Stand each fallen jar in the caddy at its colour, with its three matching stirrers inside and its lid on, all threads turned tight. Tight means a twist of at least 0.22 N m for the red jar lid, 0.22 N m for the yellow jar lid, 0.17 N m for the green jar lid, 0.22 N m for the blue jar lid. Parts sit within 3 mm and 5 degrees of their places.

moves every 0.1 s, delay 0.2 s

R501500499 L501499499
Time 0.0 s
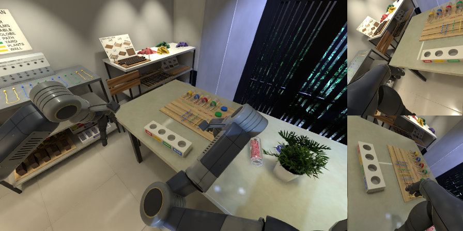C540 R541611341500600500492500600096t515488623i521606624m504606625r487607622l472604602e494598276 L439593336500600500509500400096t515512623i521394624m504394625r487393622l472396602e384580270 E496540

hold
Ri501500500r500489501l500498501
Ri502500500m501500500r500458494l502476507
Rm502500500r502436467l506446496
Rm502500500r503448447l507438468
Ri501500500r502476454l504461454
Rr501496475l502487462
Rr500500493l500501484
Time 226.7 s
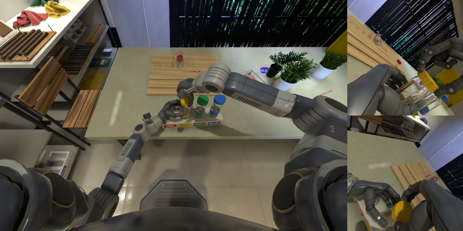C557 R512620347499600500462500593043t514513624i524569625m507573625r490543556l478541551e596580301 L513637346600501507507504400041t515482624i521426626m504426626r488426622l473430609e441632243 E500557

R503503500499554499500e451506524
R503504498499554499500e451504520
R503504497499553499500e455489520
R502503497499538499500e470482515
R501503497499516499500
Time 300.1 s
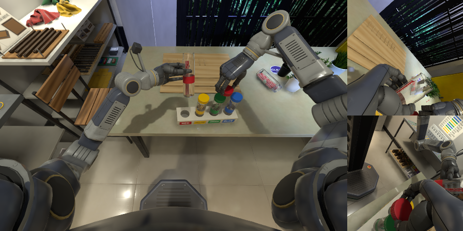C558 R554603346500600500410500456044t515516624i524574626m506575625r490543556l478542551e606570295 L513587357600501506506458409041t515482624i521426625m504426625r488426622l472431609e420617278 E500557

hold
L500518499
L500538500
L500548501e506514478
L500551501501500500500e505511480
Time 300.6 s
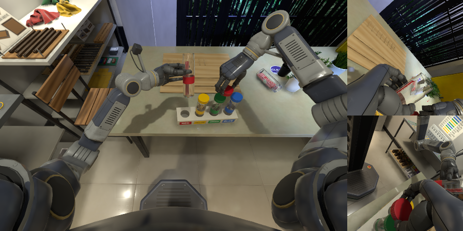C558 R554603346500600499410500456044t515516624i524574626m506575625r490543556l478542551e606570295 L513593358600501506506458409041t515482624i521426625m504426625r488426622l472431609e421620274 E500557

L500549501
L500543500
L499535499
L499527499
L499515499
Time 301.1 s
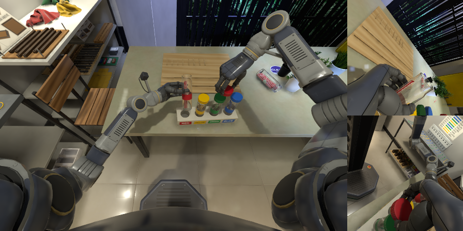C558 R554603346500600499410500456044t515516624i524574626m506575625r490543556l478542551e606570295 L513619359600501506506459409041t515482624i521426625m504426625r488426622l472431609e425625264 E500557

hold
hold
hold
hold
hold
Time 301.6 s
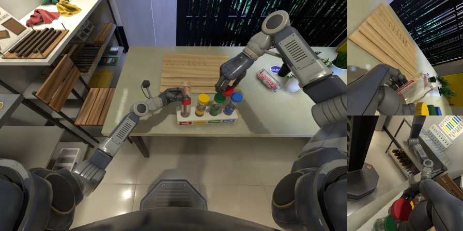C558 R554603346500600499410500456044t515516624i524574626m506575625r490543556l478542551e606570295 L513625359600501506506459409041t515482624i521426625m504426625r488426622l472431609e426626263 E500557

L500498499
hold
hold
hold
R491500502499496502500t502528494m499485495 L499509499
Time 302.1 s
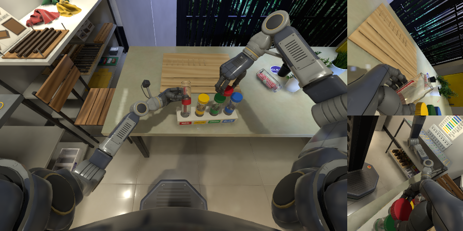C558 R554603346500600499410500456044t515516624i524574626m506575625r490543556l478542551e606570295 L513624359600501506506459409041t515482624i521426625m504426625r488426622l472431609e426626263 E500557

R482500505497492504500 L499517499501501500500
R476501506496490505500 L499514501e499500501
R474501507497489505500 L498507502502500500500e499499503
R475501507497489506500 L498503500506500500500l502501500e502501498
R477501506497489505500 L499501495511500500500
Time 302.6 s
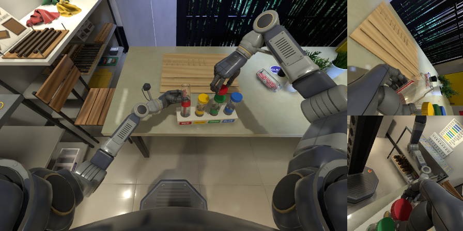C558 R547603348495600495415493448044t515515624i523574626m505574625r490543556l478542551e600570300 L513629359600501505505459409041t515482624i521426625m504426625r488426622l472431609e426626263 E500557

R480501505497491504500 L500501489515499501500
R482500504498492504500 L501501485519499501500l500499500
R485500503498493504500e480491512 L501504481522500501500
R488500503498495503500e483489510 L501507479521500501500
R494500502499497501500 L500505486514500501500t500461487l499501500
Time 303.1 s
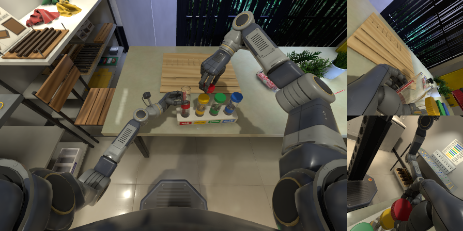C558 R534604352487598487429481432044t515515624i523574626m505574625r490543556l478542551e584568311 L513631355600501505506485401041t516482624i521426625m504426625r488426621l474431609e435631252 E500557

L500501494
hold
hold
hold
hold
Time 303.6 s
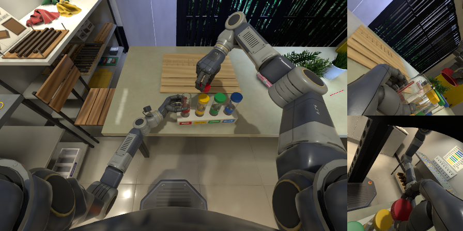C558 R532604353486598485432479430044t515515624i523574626m505574625r490543556l478542551e581567312 L513633350600502506506502400041t516482624i521426625m504426625r488426621l473431609e439632247 E500557

hold
R500500498 Lt500461487m501513496l500502500
hold
Rt501528493
R499499498
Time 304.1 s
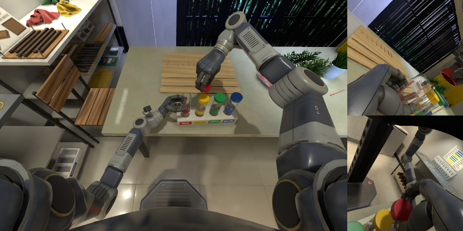C558 R532604353486598485432479430044t515515624i523574626m505574625r490543556l478542551e582567312 L513633350600502505505501400041t516482624i521426625m504426625r488426621l473431609e439632247 E500557

Lt499461486l501500500
R491502499498500502500t501530493m501485495 L500502499
R477506501495500506500t502534491i498483496m501483494e479503508 L500508498
R469512502493500508500t503537489i498481495m500481493e471504510 L500511498500499499500
R470517502493500508500t503536490m500482493e469504509 L500511498
R478520500495500505500t502528494i499486497m500485495e474506506 L500508498
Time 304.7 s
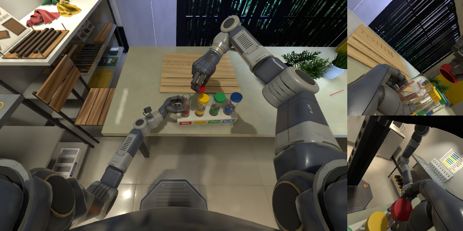C558 R523607353479595478434469432044t514515624i524574626m506574625r490543556l478542551e574569314 L514636350600501506506501400041t515482624i521427625m504426625r488426621l474431609e439632247 E500557

R490521499498501502500e484509503
R498519499i498486497e491508501
R500515499500500501500e492505501
R499509498
R498504497
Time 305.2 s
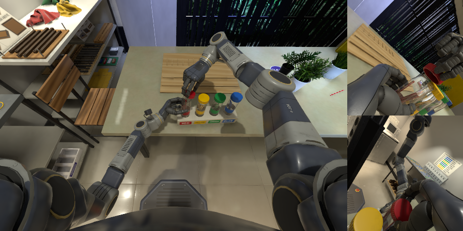C558 R517617353474593473435462434044t514515624i524573625m507574625r490543556l478542551e566572316 L514637350600501506506502400041t515482624i521427625m505426625r488426621l474431609e439632247 E500557

R497500496
R496499494
R494499493
R493499492t503529494m499486496
R494500492503500497500
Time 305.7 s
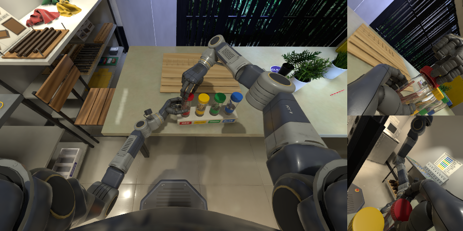C558 R515618351474593473435463434044t514515624i524573625m507574625r490543556l478542551e569573315 L514637350600501506506502400041t515482624i521427625m505426625r488426621l474431609e439632247 E500557

R495500493507500493500t504532492m499486495
R495501494510500490500t505536490i498485496m500485494
R495502494512500489500t505540488i498483495m500483493
R495503495512500489500t505542487i498482495m500482493
R496503495510500489500m500483494
